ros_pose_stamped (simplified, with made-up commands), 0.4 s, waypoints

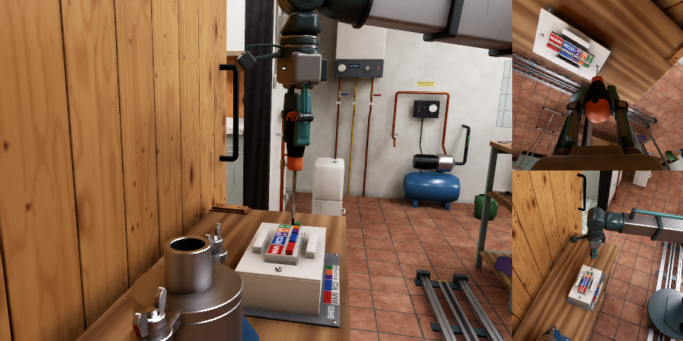R 702 224 224, 0 -1 -100, 54 -84 1, 32. Camera 629 918 309, 19 -96 -21, -98 -20 2
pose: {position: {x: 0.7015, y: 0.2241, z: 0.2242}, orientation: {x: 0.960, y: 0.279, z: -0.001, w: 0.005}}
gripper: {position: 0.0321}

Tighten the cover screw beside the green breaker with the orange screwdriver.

pose: {position: {x: 0.7016, y: 0.2241, z: 0.2292}, orientation: {x: 0.930, y: 0.368, z: -0.001, w: 0.005}}
gripper: {position: 0.0009}
